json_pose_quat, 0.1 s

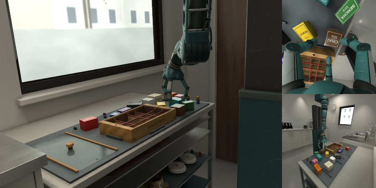R 369 -306 89, 0 1 -100, -96 26 0, 71, tips 0 -44 152, 38 22 152, -38 22 152. Base. Camera -240 656 381, 63 -75 -22, -77 -63 -6
{"arm": {"position": [0.369, -0.306, 0.089], "rotation": [0.002, -0.606, 0.795, 0.003], "gripper": 0.071, "thumb": [0.000, -0.044, 0.152], "index": [0.038, 0.022, 0.152], "middle": [-0.038, 0.022, 0.152]}, "base": [0.000, 0.000, 0.000]}

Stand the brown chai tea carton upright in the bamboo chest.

{"arm": {"position": [0.360, -0.320, 0.089], "rotation": [-0.001, -0.525, 0.851, 0.001]}}
